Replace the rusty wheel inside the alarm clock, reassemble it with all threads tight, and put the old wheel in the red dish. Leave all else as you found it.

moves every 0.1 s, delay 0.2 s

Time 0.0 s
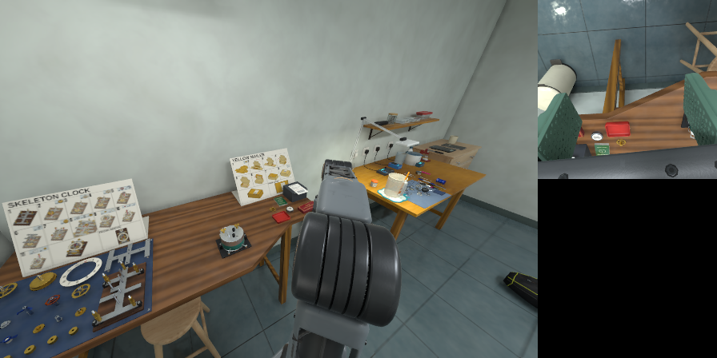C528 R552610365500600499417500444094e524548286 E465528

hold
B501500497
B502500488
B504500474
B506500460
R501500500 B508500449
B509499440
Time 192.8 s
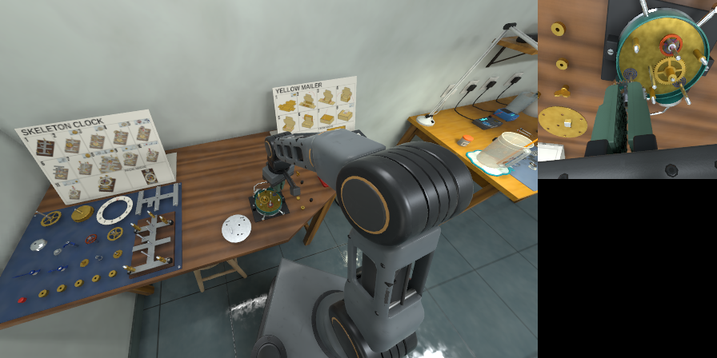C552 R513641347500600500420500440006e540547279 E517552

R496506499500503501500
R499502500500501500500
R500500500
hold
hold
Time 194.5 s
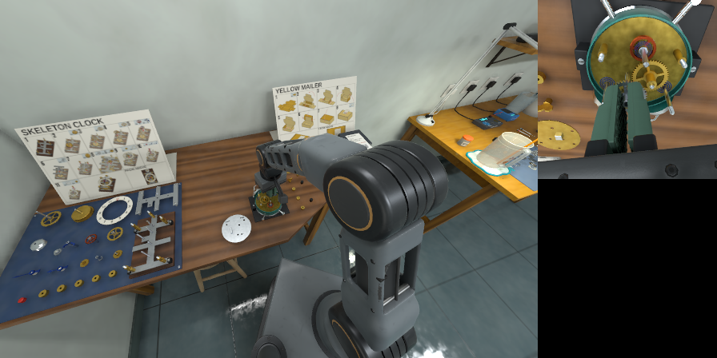C552 R506647345500600500414500448006e536549281 E517552

R500505500
R500506500
R500506500
R500506500
R500505500
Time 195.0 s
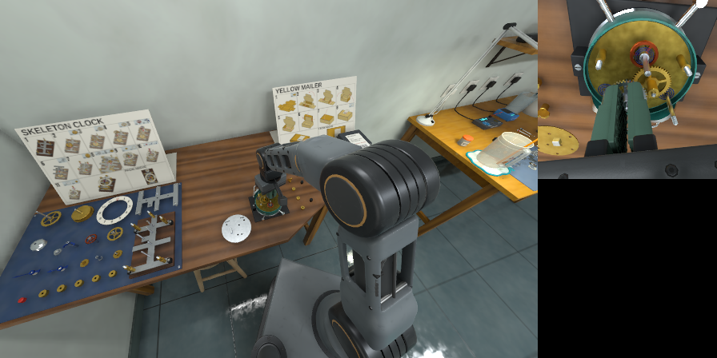C552 R506650345500600500414500448006e536549283 E517552

R500505500
R500506500
R501506500
R500506500
R500505500
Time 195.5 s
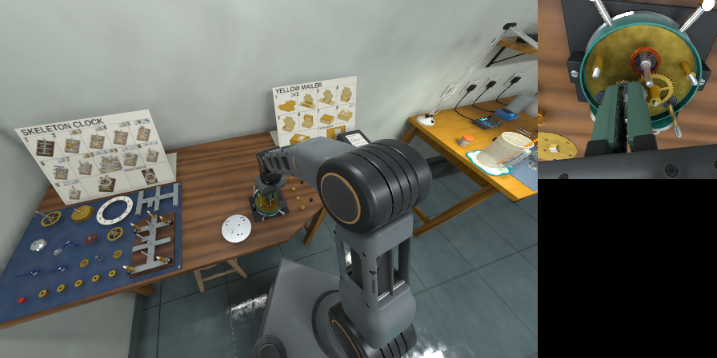C552 R506653345500600500414500448006e535550284 E517552

R500505500
R500500500
hold
hold
hold
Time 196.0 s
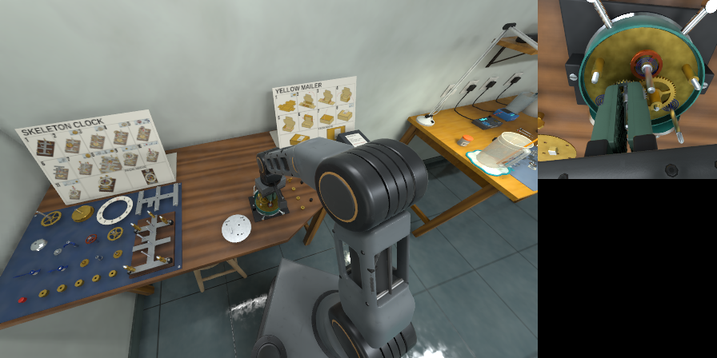C552 R506654345500600500414500448006e535551284 E517552

hold
hold
R500500500500500500510
R500500500500500500506
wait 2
R500499500
R501490500
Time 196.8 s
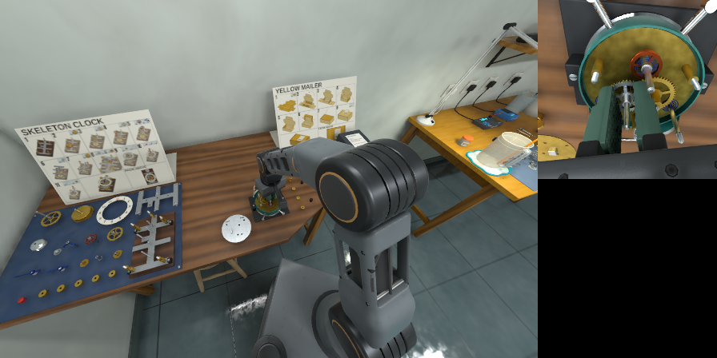C552 R506654345500600500414500448016e535551284 E517552

R501477500500500500504
R501465501500501500500
R501459504500503500500
R505458517500504500500
R510462532500506500500
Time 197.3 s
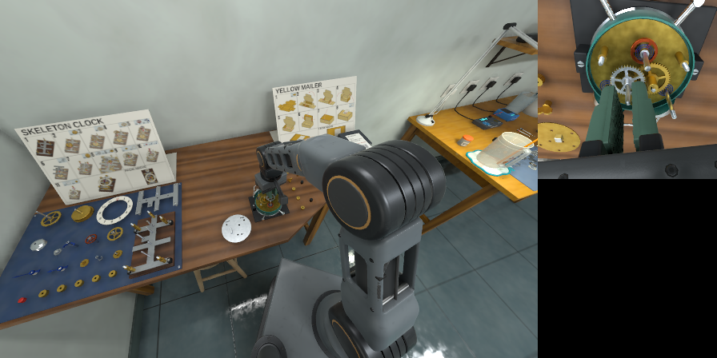C552 R507646345500600500414500449012e537548281 E517552

R514482546499507500500
R516504554499507500500
R517523556500506500500
R517531554501506500500
R516537550501506500500
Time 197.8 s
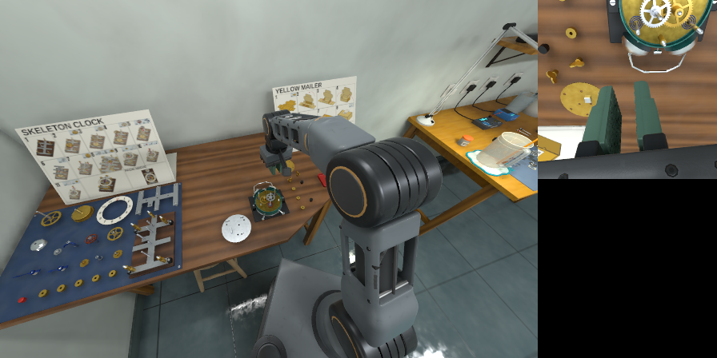C552 R512633362500600500409500458016e538552288 E517552

R515540547500507500500
R513540540500506500500
R510537532501505500500
R506530521501504500500
R504523513501503500500
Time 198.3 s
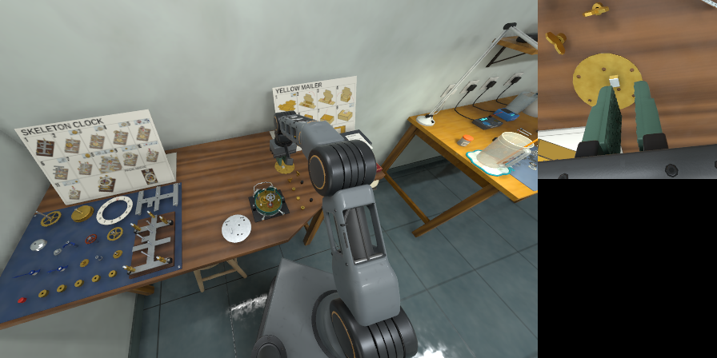C552 R520651387500600499405499468016e538571309 E517552

R502513506
hold
hold
R500505500
R500510500
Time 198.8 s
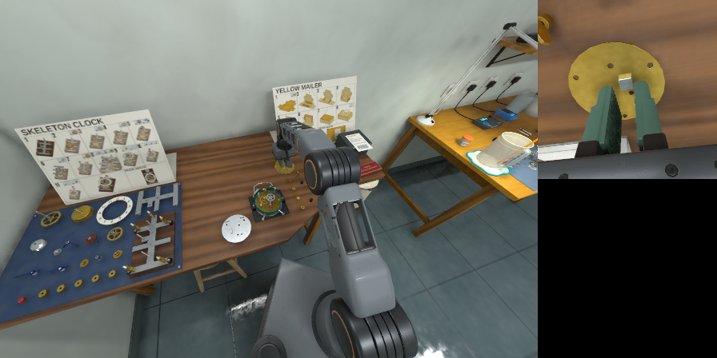C552 R522660393500600500404500472016e538580315 E517552

R500512500
R500510499
hold
R500502500
hold
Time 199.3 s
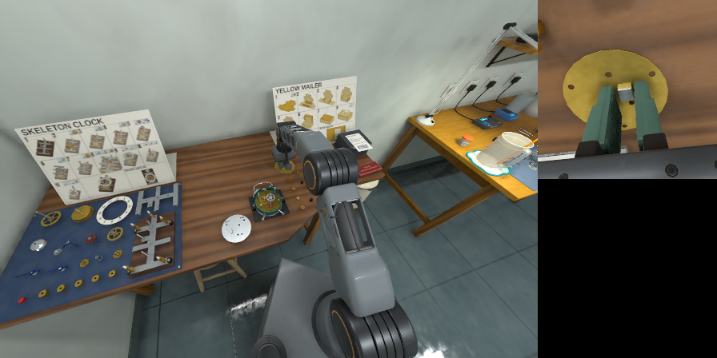C552 R522664393500600500404500472016e538582316 E517552

R500500500500500500484
hold
hold
hold
hold
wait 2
